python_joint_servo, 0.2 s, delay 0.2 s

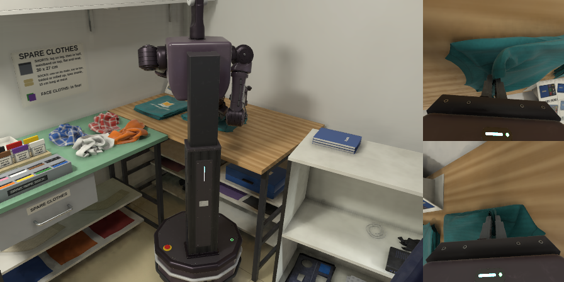R joints -21 -9 19 121 -10 -63 43, 444 -327 870, 58 -12 -81, -68 -61 -40, 8. L joints 68 -13 -109 92 -64 -58 136, 326 -194 870, 52 -28 -81, 72 65 24, 6. Torso joints 789. Base. Camera -1607 271 1661, 88 -19 -43, -20 -98 2
right.servo_j([-0.359, -0.153, 0.332, 2.113, -0.176, -1.095, 0.759])
right.gripper.move(0.008)
left.servo_j([1.178, -0.234, -1.910, 1.612, -1.122, -1.008, 2.372])
left.gripper.move(0.006)
torso.move(0.789)
base.move(0.000, 0.000, 0.000)

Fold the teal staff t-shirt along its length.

right.servo_j([-0.365, -0.157, 0.358, 2.110, -0.230, -1.078, 0.795])
right.gripper.move(0.006)
left.servo_j([1.164, -0.235, -1.913, 1.604, -1.105, -1.017, 2.353])
left.gripper.move(0.007)
